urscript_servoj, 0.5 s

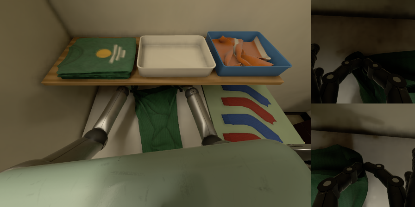R joints 13 8 -7 92 -8 -66 103, 674 -234 852, 61 -2 -79, 4 -100 5, 0, tips 0 -9 146, 23 85 142, 0 8 148, -23 81 144. L joints 27 4 -26 71 -3 -67 112, 708 108 815, 51 1 -86, -10 -99 -8, 0, tips 0 7 146, 23 -78 145, 0 -9 148, -23 -77 145. Torso joints 800. Base. Head -6 59. Camera 123 -8 1511, 51 -6 -86, -11 -99 0
servoj([0.2211, 0.1366, -0.1194, 1.6034, -0.1325, -1.1475, 1.7911]) # right
rq_move(255) # right
set_thumb([0.000, -0.009, 0.146]) # right
set_index([0.023, 0.085, 0.142]) # right
set_middle([0.000, 0.008, 0.148]) # right
set_ring([-0.023, 0.081, 0.144]) # right
servoj([0.4763, 0.0653, -0.4549, 1.2469, -0.0546, -1.1725, 1.9523]) # left
rq_move(255) # left
set_thumb([0.000, 0.007, 0.146]) # left
set_index([0.023, -0.078, 0.145]) # left
set_middle([0.000, -0.009, 0.148]) # left
set_ring([-0.023, -0.077, 0.145]) # left
set_torso([0.800])
set_base([0.000, 0.000, 0.0000])
set_head([-0.1098, 1.0255])

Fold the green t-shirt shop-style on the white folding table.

servoj([0.2389, 0.1370, -0.1270, 1.5536, -0.1285, -1.1641, 1.7817]) # right
set_thumb([0.000, 0.025, 0.122]) # right
set_index([0.023, 0.085, 0.143]) # right
set_middle([0.000, -0.040, 0.107]) # right
set_thumb([0.000, -0.028, 0.122]) # left
set_index([0.023, -0.077, 0.145]) # left
set_middle([0.000, 0.040, 0.108]) # left
